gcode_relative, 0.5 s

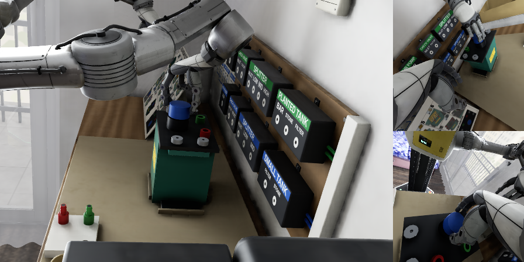R 648 3 270, 0 0 -100, -76 65 0, 59, tips 12 13 134, 26 88 136, 6 88 136, -11 44 71. L 571 273 315, -7 5 -100, -82 57 9, 44, tips 14 -21 134, 26 -81 136, 6 -80 135, -11 -44 71. Base. Camera 517 -941 623, 18 90 -40, 98 -13 14

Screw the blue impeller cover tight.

T1 G91 G1 X0.6 Y-0.2 Z0.1 A0.1 B0.1 C-0.5 S49.4
T1 M100 (thumb) 1.1 5.0 0.5
T1 M100 (index) -0.6 -4.7 0.0
T1 M100 (middle) 0.0 -4.5 0.0
T2 G91 G1 X0.0 Y-0.3 Z0.5 A0.0 B0.0 C0.0 S44.0
